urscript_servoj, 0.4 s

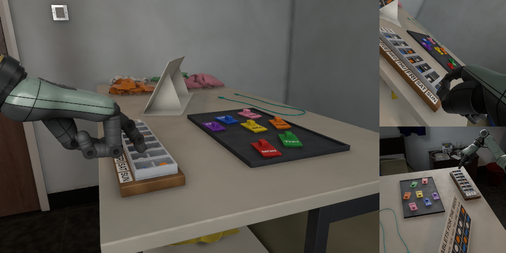R joints 69 15 102 53 -108 -70, 396 -349 52, 19 8 -98, 90 38 21, 0, tips 41 93 113, 37 132 145, 7 48 77, -13 45 71. Torso joints 623. Base. Camera 448 -745 230, 20 94 -29, 98 -22 -3
servoj([1.1992, 0.2578, 1.7736, 0.9164, -1.8841, -1.2233])
rq_move(255)
set_thumb([0.041, 0.093, 0.113])
set_index([0.037, 0.132, 0.145])
set_middle([0.007, 0.048, 0.077])
set_ring([-0.013, 0.045, 0.071])
set_torso([0.623])
set_base([0.000, 0.000, 0.0000])

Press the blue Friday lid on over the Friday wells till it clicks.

servoj([1.2028, 0.2725, 1.7493, 0.9125, -1.8790, -1.2358])
set_thumb([0.042, 0.093, 0.114])
set_ring([-0.013, 0.046, 0.070])
set_base([0.000, 0.000, -0.0006])
